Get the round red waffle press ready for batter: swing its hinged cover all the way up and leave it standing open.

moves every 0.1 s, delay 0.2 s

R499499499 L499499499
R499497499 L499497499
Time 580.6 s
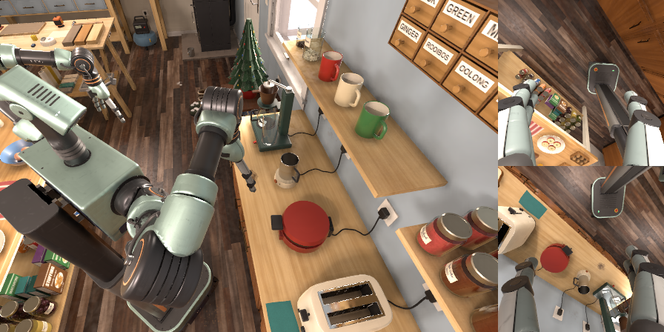C550 R486635352500600500417500556126t500425646i512574647m488574647e467596278 L350668460500600500583500444126t500575645i512426647m488426647e281593425

R499492499e500493500 L500492499e500493500
R500485499e502486500 L500485499e500485501
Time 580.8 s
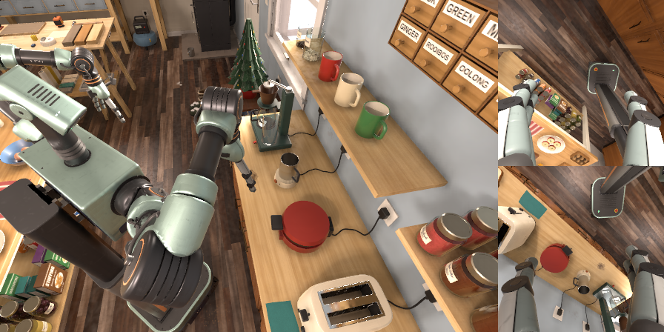C550 R486634352500600500417500556126t500425646i512574647m488574647e467596278 L350667460500600500583500444126t500575645i512426647m488426647e281593425

R500478499e501479500 L500478499e500478501
R499474499e496474501 L499474499e502474497
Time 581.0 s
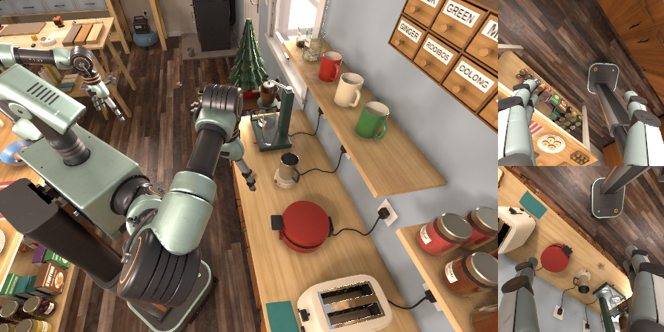C550 R486632352500600500417500556126t500425646i512574647m488574647e467593278 L350665460500600500583500444126t500575645i512426647m488426647e281590425

R499472499e494472502 L499471500e503473495
R499474499e497475501 L499474499e502475497
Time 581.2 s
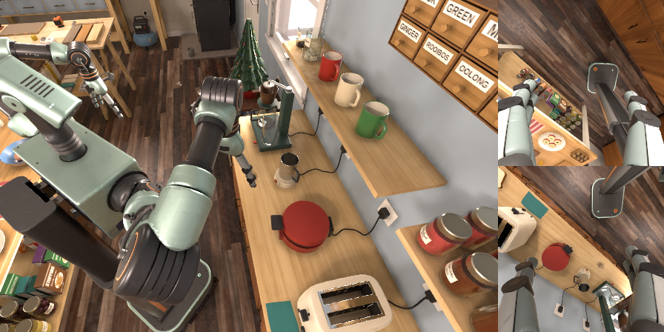C550 R486626352500600500417500556126t500425646i512574647m488574647e466588278 L350660460500600500583500444126t500575645i512426647m488426647e281585424

R499477499e500478500 L499477499e500478500
R499479499e501479500 L500479499e500479501
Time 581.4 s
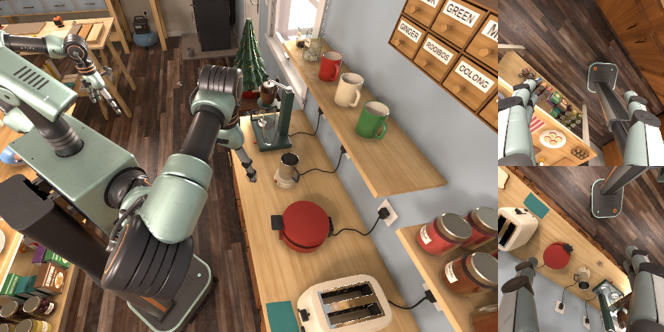C550 R486621352500600500417500556126t500425646i512574647m488574647e465582278 L350654460500600500583500444126t500575645i512426647m488426647e281580423

R499478500e501479500 L500478500e500479501
R500477500e500478500 L500477500e500478500
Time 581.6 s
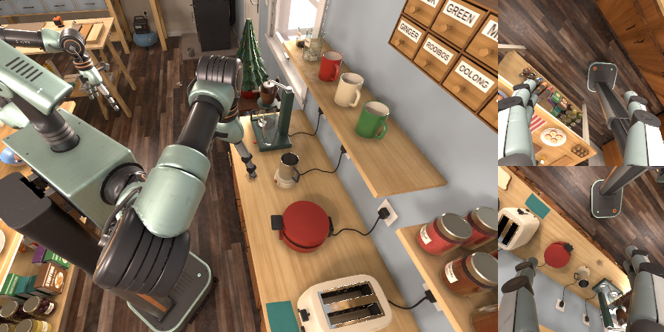C550 R486617352500600500417500556126t500425646i512574647m488574647e465578278 L350650460500600500583500444126t500575645i512426647m488426647e281575423

R500477499e500478500 L499477499e500478500
R499478499e501479500 L499478499e500479500
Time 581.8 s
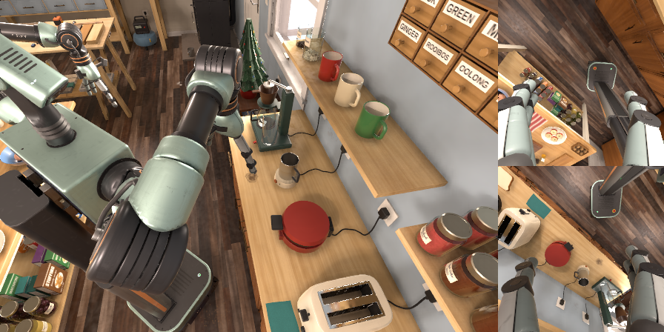C550 R486611352500600500417500556126t500425646i512574647m488574647e465573278 L350644460500600500583500444126t500575645i512426647m488426647e281571423

R499477499e500478500 L499478499e500478500
R499480499e502480499 L499480499e499480502
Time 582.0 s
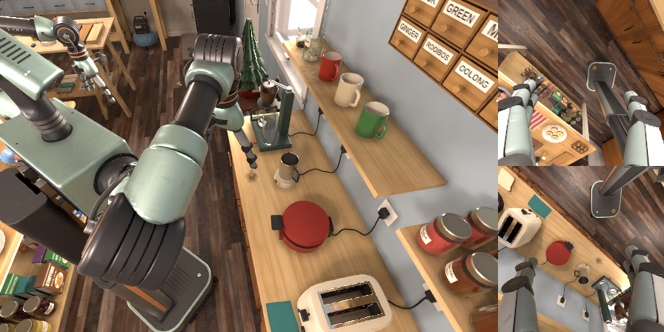C550 R486608352500600500417500556126t500425646i512574647m488574647e465569278 L350641460500600500583500444126t500575645i512426647m488426647e281566423

R499485499e507485498 L499484499e497484506
R499492499e507493498 Le497492506
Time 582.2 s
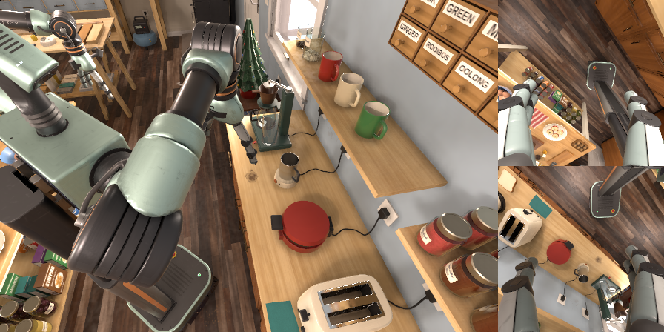C550 R486603352500600500417500556126t500425646i512574647m488574647e465565278 L350637460500600500583500444126t500575645i512426647m488426647e281562424

hold
L500500499
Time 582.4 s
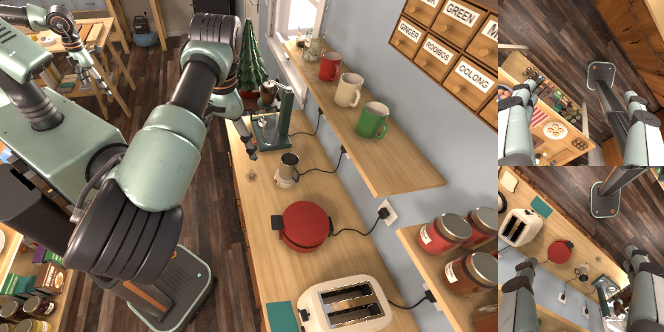C550 R486602352500600500417500556126t500425646i512574647m488574647e467563278 L350635460500600500583500444126t500575645i512426647m488426647e280560425

hold
hold
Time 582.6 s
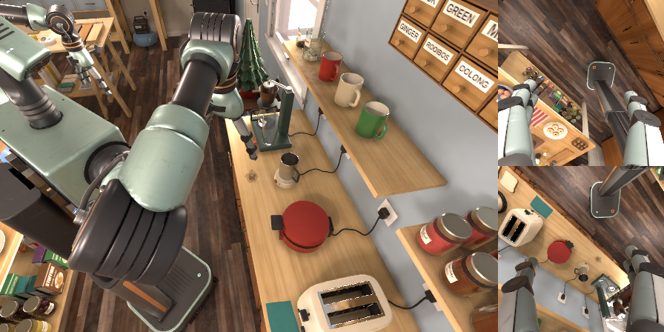C550 R486602352500600500417500556126t500425646i512574647m488574647e467563278 L350635460500600500583500444126t500575645i512426647m488426647e281560425

R506511506499500504500t500502500i500498500m500498500
R513525515497499510500t500511500i500489500m500489500
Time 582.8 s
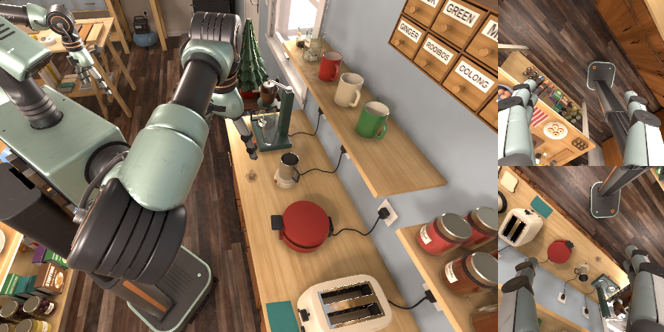C550 R486602352500600500417500556126t500425646i512574647m488574647e467563278 L350635460500600500583500444126t500575645i512426647m488426647e281560425

R519541523496499516500t500512500i500488500m500488500
R523551526496501518500t500510499i500489499m500489499
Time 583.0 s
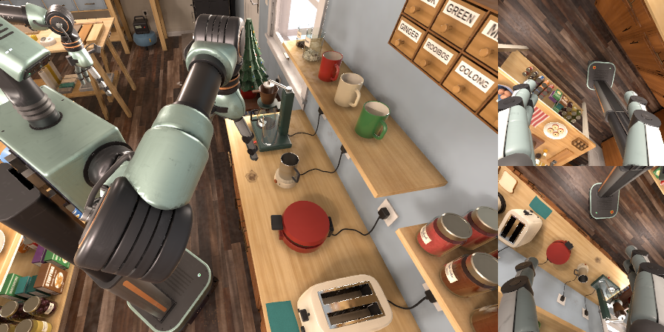C550 R489608356491600497417494555118t500432646i512566647m488566647e473564281 L349635460500600500583500444126t500575645i512426647m488426647e281560425

R522558524497503519500t500507499i500490499m500490499
R519559520498504519500t500506500i500489500m500489500
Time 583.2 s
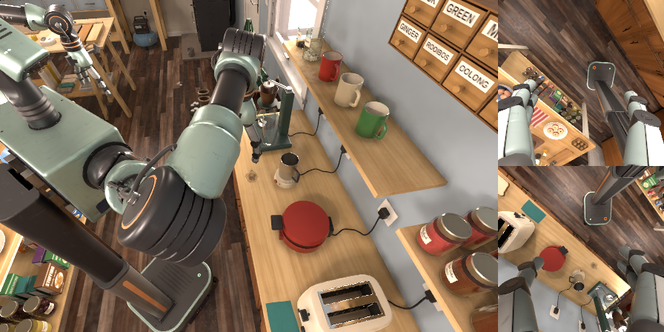C550 R492616360481598495418487556107t500437646i512561647m488561647e483568287 L350635460500600500583500444126t500575645i512426647m488426647e281560425

R515560515500505519500t500506500i500488500m500488500
R513560511501507518500t500506500i500487500m500487500
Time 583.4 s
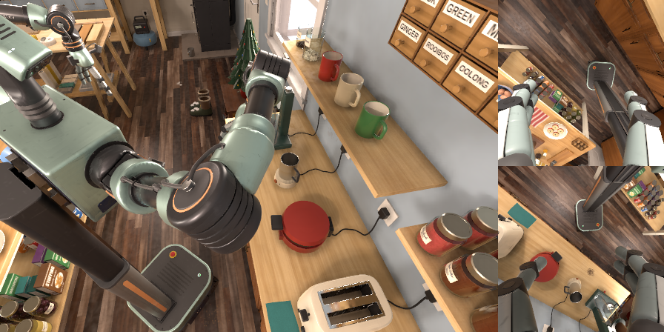C550 R496629365467594493422477558097t500441645i512555646m488555646e492575292 L351635460500600500583500444126t500575645i512426647m488426647e281560425

R512561508503510518500t500508500i500488500m500488500
R513562507505512517500t500508500i500488500m500488500
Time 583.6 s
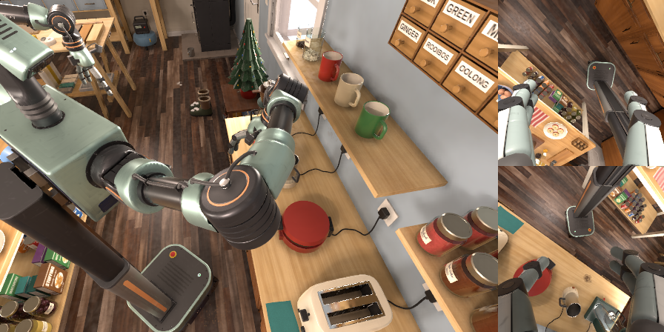C550 R499641368454588495429466562086t500445646i512547647m488547647e499583295 L351635460500600500583500444126t500575645i512426647m488426647e280560425

R514563505507514515500t500509500i500488500m500488500
R515563502508515514500t500509500i500490500m500490500
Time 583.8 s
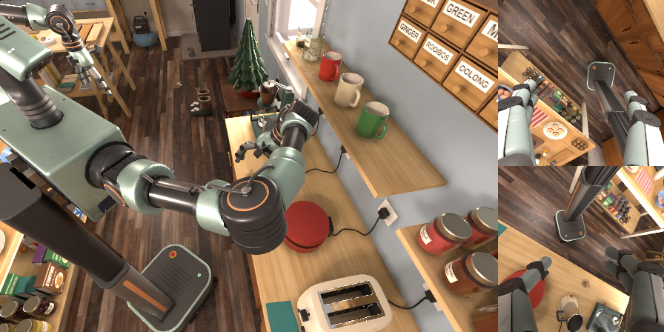C550 R501654369442582502440456566074t500449646i512540647m488540647e503592296 L350635460500600500583500444126t500575645i512426647m488426647e280561425

R513557499509516511500t500509500i500495500m500495500
R511550498508515508500t500509500i500497500m500497500e499535491
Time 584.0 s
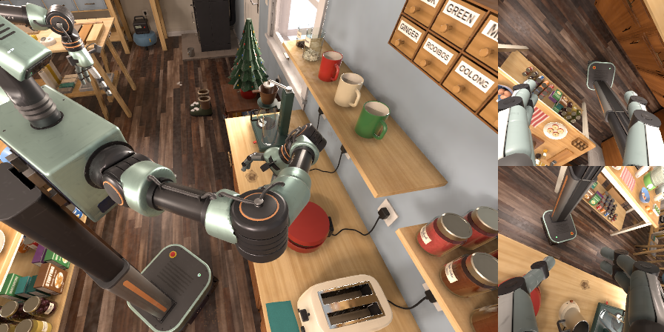C550 R504667370434574513452446569062t500455646i512533647m488533647e505602296 L350635460500600500583500444126t500575645i512426647m488426647e280560425

R509547498509516506500t500511500e499521496
R511547495509517504500t500506499i500493499m500493499e497517495
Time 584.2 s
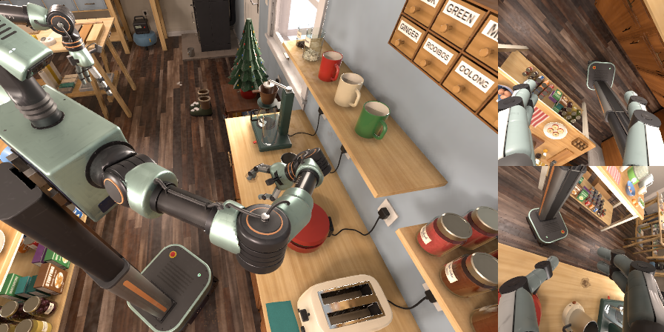C550 R507678370431568525464438570055t500460646i512532647m488532647e504612293 L351635460500600500583500444126t500575645i512426647m488426647e280560425

R511549494510520504500t500501500i500499500m500499500e489539484
R511552492511522503500t500505499i500496499m500496499
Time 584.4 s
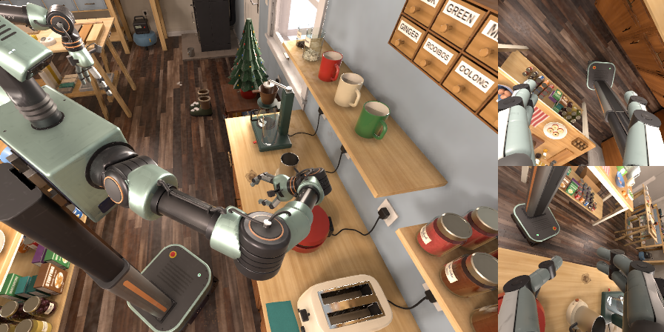C550 R510690369433563540478432570045t500466645i512528646m488528646e504615292 L350635460500600500583500444126t500575645i512426647m488426647e280560425

R511555490512525501500t500503500i500502500m500502500
R510558488513529499500
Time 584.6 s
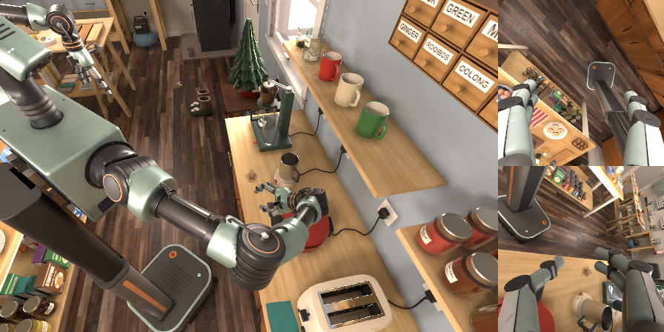C550 R513701368440557556491426566043t500468645i512528646m488528646e501624288 L350635460500600500583500444126t500575645i512426647m488426647e280560425

R508559488512533498500
R505563487511537497500
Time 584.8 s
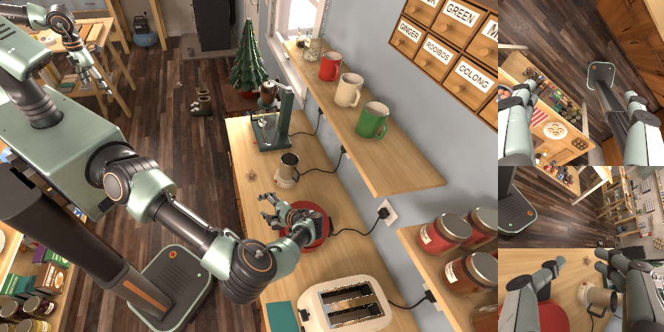C550 R515710367449553568501421562043t500469645i512529646m488529646e496632284 L351635460500600500583500444126t500575645i512426647m488426647e280560425

R502562486508539496500
R498556485504536497500
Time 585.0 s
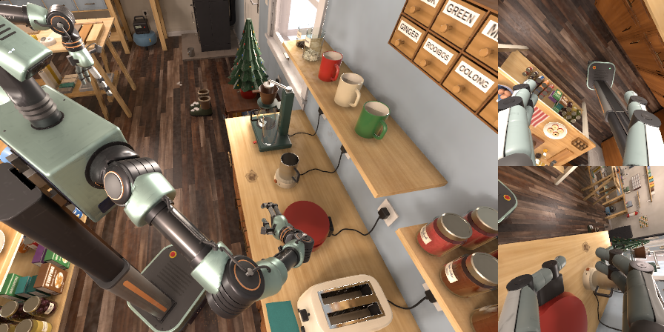C550 R517726364475546585518415550044t500469645i512529646m488529646e487643279 L351635460500600500583500444126t500575645i512426647m488426647e281560425

R496541487501527498500
R496525491500517499500
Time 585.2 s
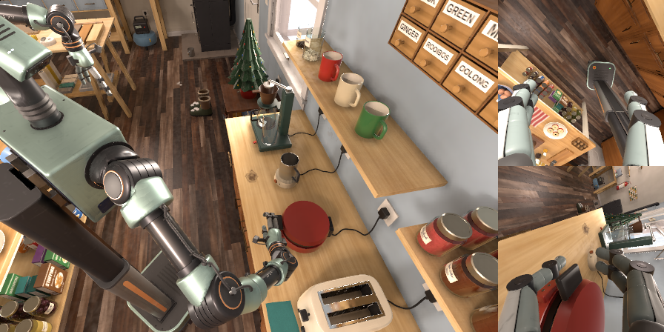C550 R517735362492544589526414544044t500469645i512530646m488530646e477652276 L350635460500600500583500444126t500575645i512426647m488426647e281560425

R498510497
R499502500
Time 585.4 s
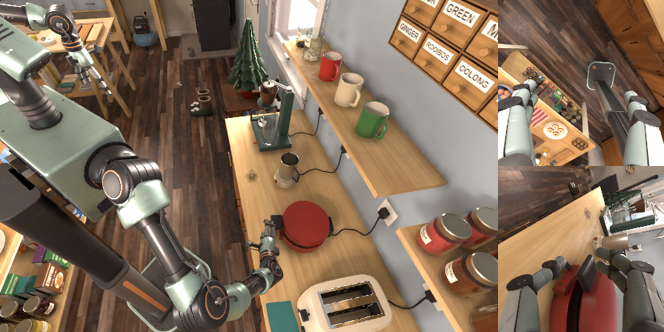C550 R517741360505544590531414540044t500469645i512530646m488530646e471656275 L350635460500600500583500444126t500575645i512426647m488426647e281560425

hold
hold
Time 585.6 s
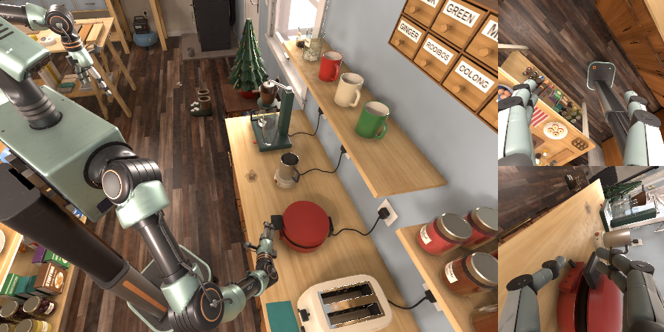C550 R517741360506544590531414540044t500469645i512530646m488530646e470657275 L350635460500600500583500444126t500575645i512426647m488426647e281560425

hold
R499498499
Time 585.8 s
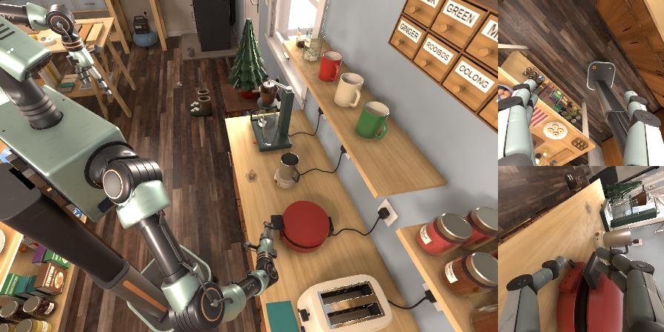C550 R517741360506544590531414540044t500469645i512530646m488530646e470657275 L350635460500600500583500444126t500575645i512426647m488426647e281560425

R498497499
hold
hold
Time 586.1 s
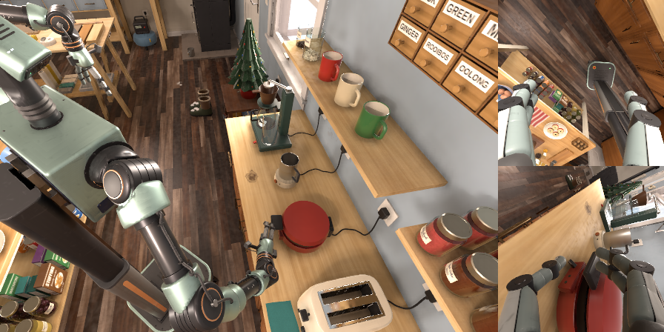C550 R516741360506544590531414540044t500469645i512530646m488530646e471656274 L350635460500600500583500444126t500575645i512426647m488426647e281560425

R500499500
hold
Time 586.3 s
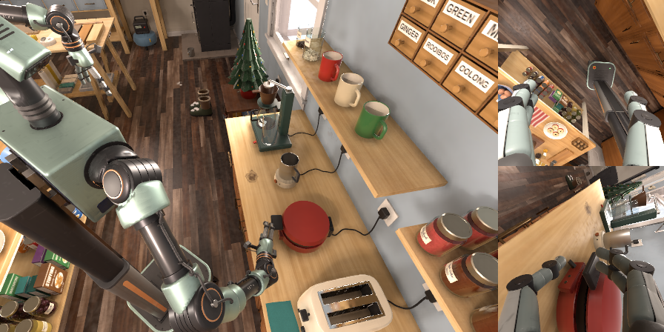C550 R516741360506544590531414540044t500469645i512530646m488530646e471656274 L350635460500600500583500444126t500575645i512426647m488426647e281560425

R502499502
R508501507t500503500i500498500m500498500
R516503512i500497500m500497500
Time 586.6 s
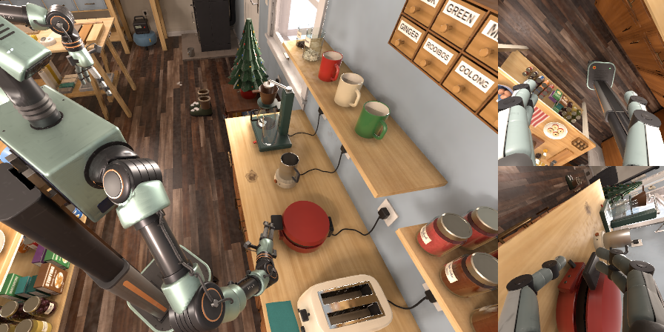C550 R517741360506544590531414540044t500469645i512530646m488530646e471656274 L350635460500600500583500444126t500575645i512426647m488426647e281560425

R522504514t500504500i500496500m500496500
R522503512t500504500i500496500m500496500
